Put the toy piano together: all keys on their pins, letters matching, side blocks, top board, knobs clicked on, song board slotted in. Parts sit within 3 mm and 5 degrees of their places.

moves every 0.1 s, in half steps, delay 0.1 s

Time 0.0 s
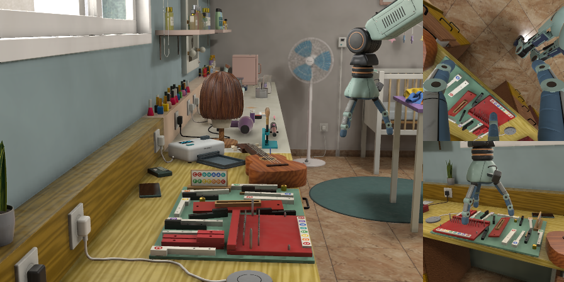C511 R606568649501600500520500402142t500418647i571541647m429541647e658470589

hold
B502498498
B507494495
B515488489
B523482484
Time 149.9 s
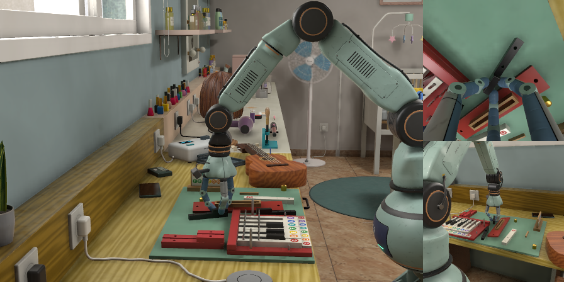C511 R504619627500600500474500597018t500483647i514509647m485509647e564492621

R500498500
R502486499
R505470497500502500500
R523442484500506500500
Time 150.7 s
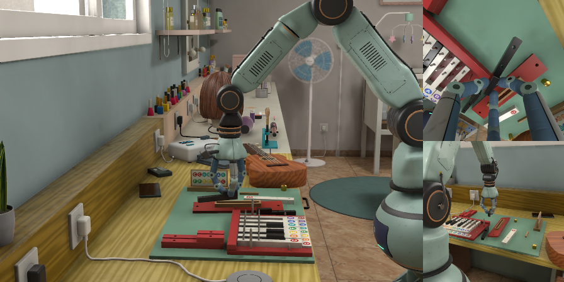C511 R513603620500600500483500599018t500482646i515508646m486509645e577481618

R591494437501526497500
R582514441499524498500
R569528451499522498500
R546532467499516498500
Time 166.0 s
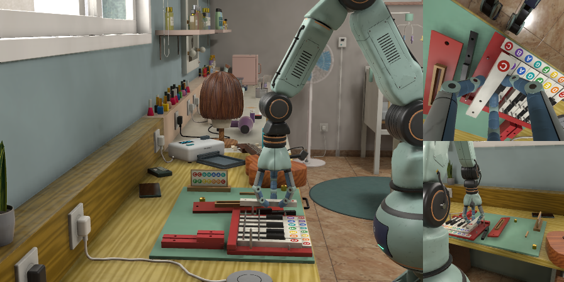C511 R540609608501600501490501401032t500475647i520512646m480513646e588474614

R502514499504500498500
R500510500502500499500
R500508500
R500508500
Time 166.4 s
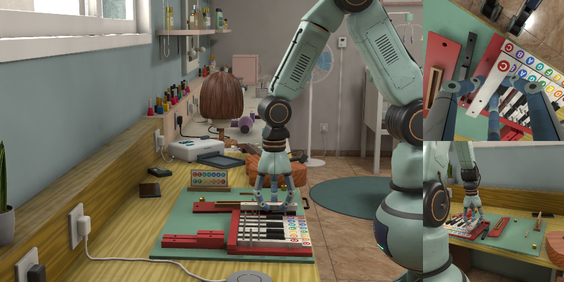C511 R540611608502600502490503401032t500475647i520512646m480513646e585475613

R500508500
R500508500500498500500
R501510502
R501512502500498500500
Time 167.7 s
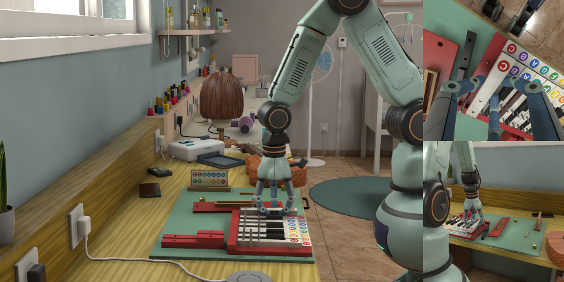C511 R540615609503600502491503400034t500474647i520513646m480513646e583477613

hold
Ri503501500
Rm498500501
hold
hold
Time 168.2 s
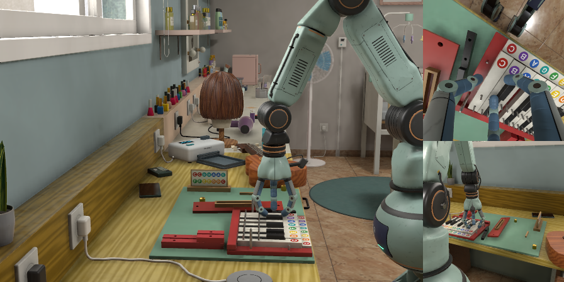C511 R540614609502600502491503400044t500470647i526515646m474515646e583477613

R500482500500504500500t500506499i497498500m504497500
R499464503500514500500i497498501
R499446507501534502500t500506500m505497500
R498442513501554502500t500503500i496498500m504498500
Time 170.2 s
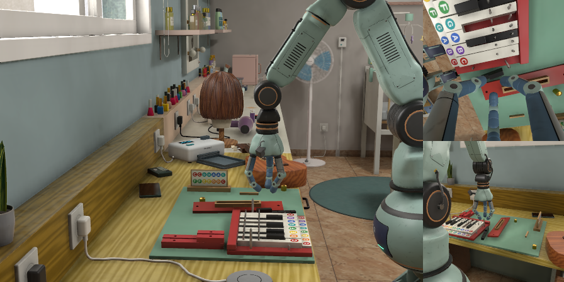C511 R536602623501600500437500578029t500477647i519511646m480511647e591472618

R497524515500574500500
R498542513499566503500
R497542508501544502500
R498532505500522500500
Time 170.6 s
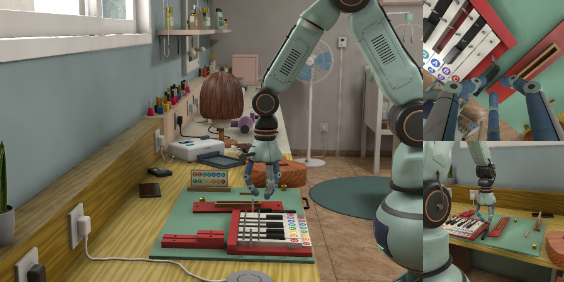C511 R535609626500600500484500599029t500477647i519511646m480511647e587474619

R499518503500510500500
hold
hold
hold
hold
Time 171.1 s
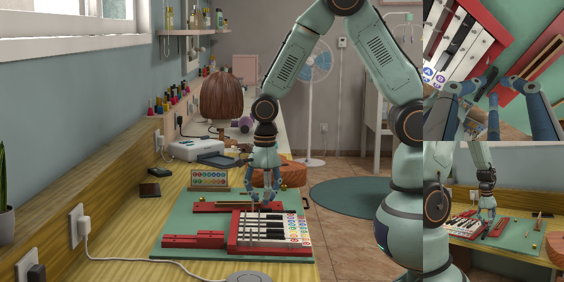C511 R535612626500600500491500600029t500477647i519511646m480511647e583477620

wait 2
R500506500
R500514500500498500500
R500520500
R500522500
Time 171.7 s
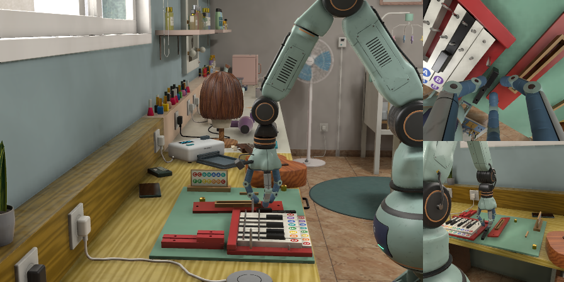C511 R535614626500600500490500600029t500477647i519511646m480511647e582477620

R500522500
R500518500
R500512500
R498506501
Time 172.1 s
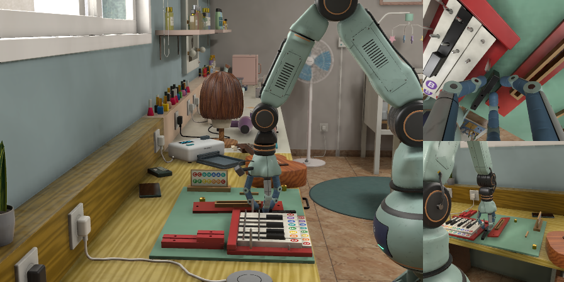C511 R535618626500600500490500600029t500477647i519511646m480511647e579480620

R500504500
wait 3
Rt500508500i496497501m505497500
Rt500513499i496497500
Rt500517498
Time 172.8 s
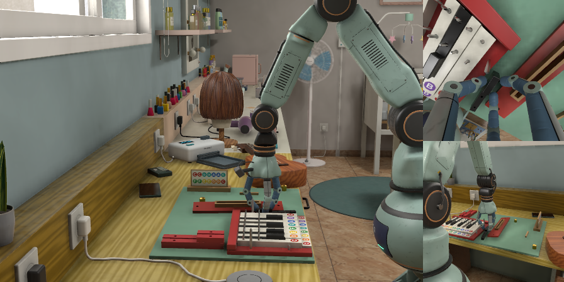C511 R535618626500600500490500600027t500478647i518511647m481511647e578480620

Rt500509498i497498499
Rt500506497i496496499m503496499
Rt500502495i495493498m504493497
Rt500499494i494490497m505490497
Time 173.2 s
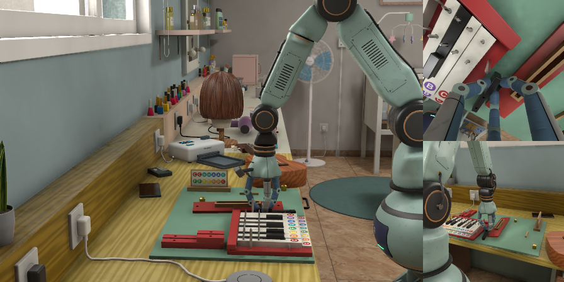C511 R535619626500600500490500600020t500486648i516512647m484512647e578480620

R500500500t500498494i495489497m505489496
Rt500499495i496490496m504490496
hold
hold
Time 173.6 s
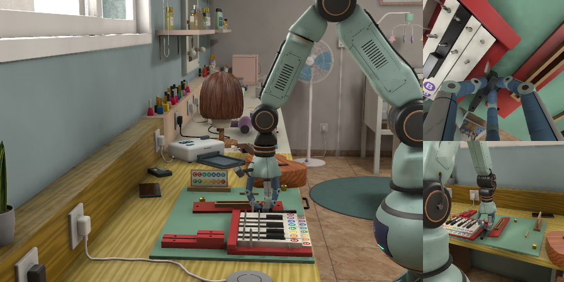C511 R535619626500600500490500600017t500478643i513504646m487504645e578480620

hold
Rt500502504i502501500m498501500
Rt500511504i504502500m496502500
Ri505503500m495503500
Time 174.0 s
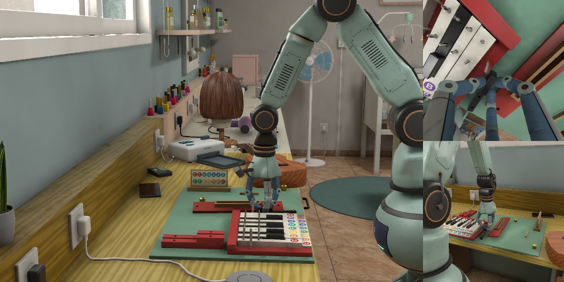C511 R535619626500600500490500600018t500476644i513503645m486503645e578480620

hold
Rt500509499i503498500m498499500
Ri500495499m500495499
Ri497491499m503492499
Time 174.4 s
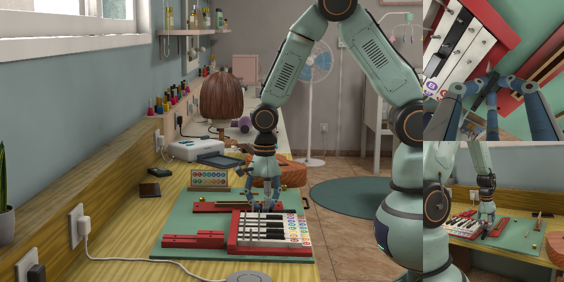C511 R535618626500600500490500600022t500481649i517507645m482507645e578480620

hold
hold
Ri496497498m504497498
Ri494496496m506496496
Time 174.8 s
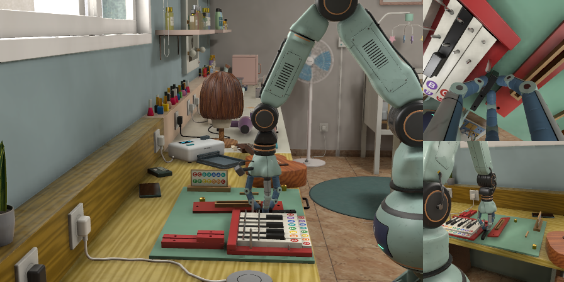C511 R535618626500600499490501599021t500480650i516505646m483505646e578480620

Ri492495494m507494495
Rt500493500i501500498m498499498
Rt500483498i509502499m491502499
Rt500486497i516505502m485505501
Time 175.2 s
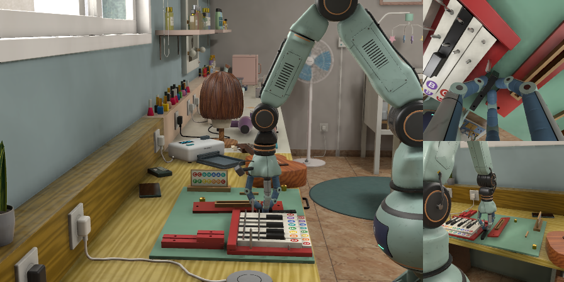C511 R535618626500600499490501599017t500479650i512505644m486505644e578480620

Rt500483497i513505503m487506502
Rt500486499i503502502m497503502
Rt500497502i496500501m504500501
Rt500511502i494500500m507500501
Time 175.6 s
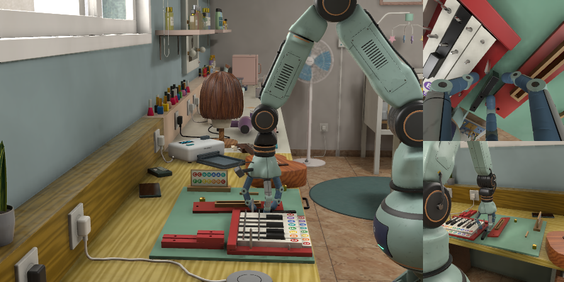C511 R535619626500600500490500600049t500460646i526510646m473510645e578480620

Rt500516503
Rt500517502
Rt500520500
Rt500527495
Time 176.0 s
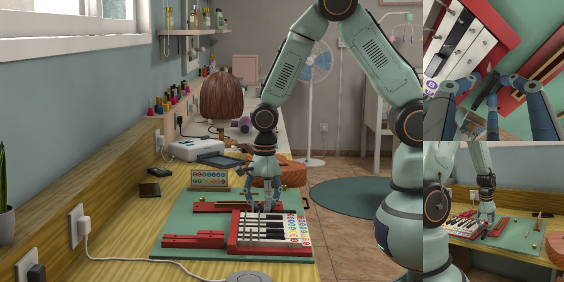C511 R535618625500600499490501599038t500465651i521510646m479510646e578480620

Rt500531489
Rt500519489
Rt500500494i499498501m500498500
Rt500488496i499493500m500493499
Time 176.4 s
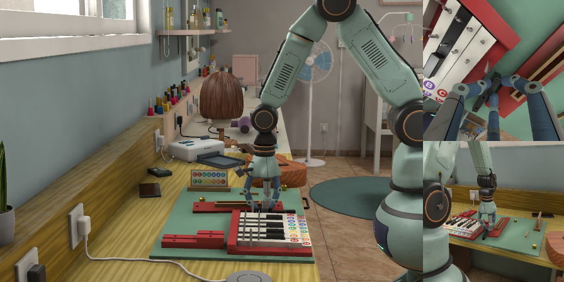C511 R535618626500600499490501600025t500488646i520513646m480513646e578480621

Rt500493496i499489500m500490499
Rt500496499i499490499m500490499
Rt500503503i500499500m500499500
Rt500507505i500506499m501505500
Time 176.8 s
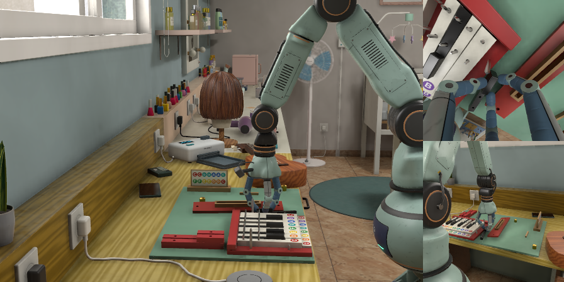C511 R535619626500600500490500600027t500478642i520504647m479505646e578480620

Ri500511498m502510500
Ri500511498m502511500
Ri501508498m501506500
Ri501498501m499498500
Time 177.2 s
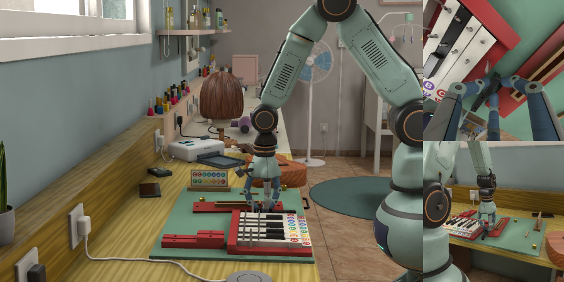C511 R535619626500600500490500600026t500484647i519514645m481514646e578480620

Ri501494502m499495500
Rm499495500
Ri499496500
Ri498495500m500497500
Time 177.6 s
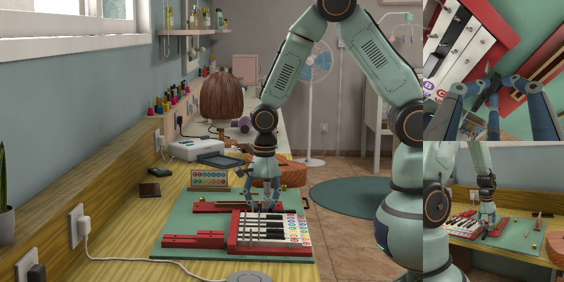C511 R535619626500600500490500600026t500484647i521513647m480512646e578480620

Ri498494500m499496501
Ri499498500m500498500
R501500502t500501500i500502500m500501500
R501502502500502500500t500499499i503503499m498503499
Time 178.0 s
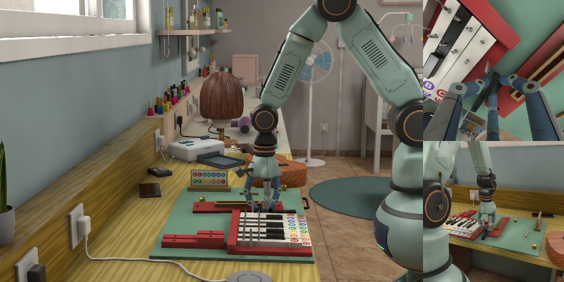C511 R535618626500600500490500600025t500483648i520510647m480510647e578480620

R502502504t500498500
R500500504t500498500
Ri499500500m501500500
R501500502500502500500t500499499i497498500m504498500
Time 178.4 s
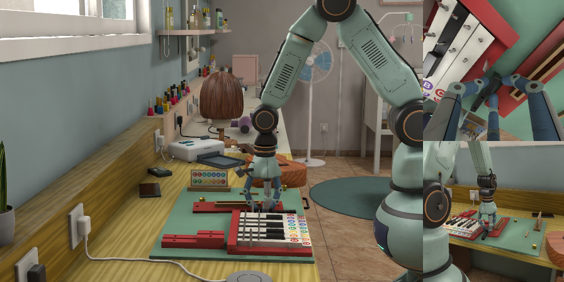C511 R535619627500600500491500600030t500482647i523513646m478513646e578480621

Rt500496499m503498500
hold
hold
Rm500500501
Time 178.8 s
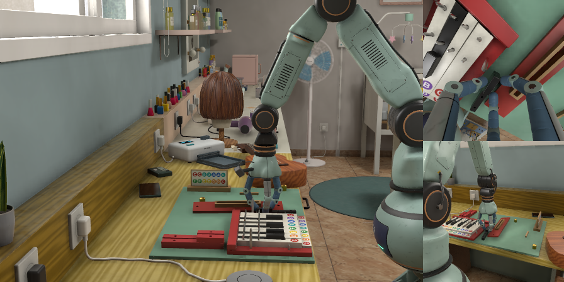C511 R535619627500600500492500600028t500478646i520511646m481511646e578480621

Rt500505500i495498500m504498501
hold
hold
Rt500502500
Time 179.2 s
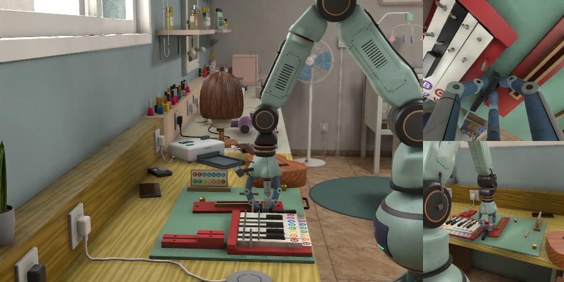C511 R535619627500600500492500600022t500481647i516510646m484510647e578480621

Rt500503500i498498501
Rt500504499i498497500m502498499
Rt500504499m503497499
Rt500504498i498496499m503496498
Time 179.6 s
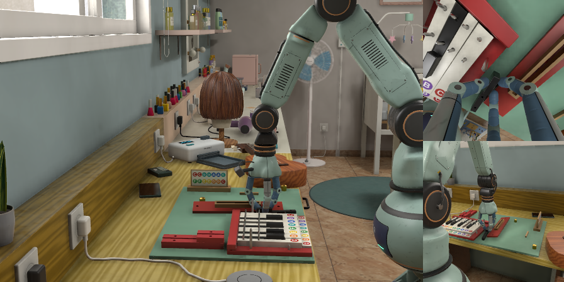C511 R535619627500600500492500600019t500482647i515509647m485509647e578480621

hold
Rt500505498i499496498
Rt500505497i499496497m502496498
Rm501496499
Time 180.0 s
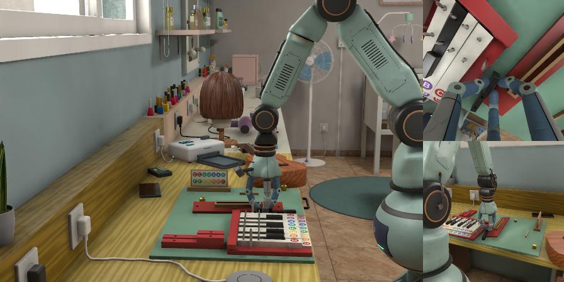C511 R535619627500600500492500600018t500482647i515508647m486509646e578480621

hold
R500490500500498500500
R499474498
R501448493500486500500
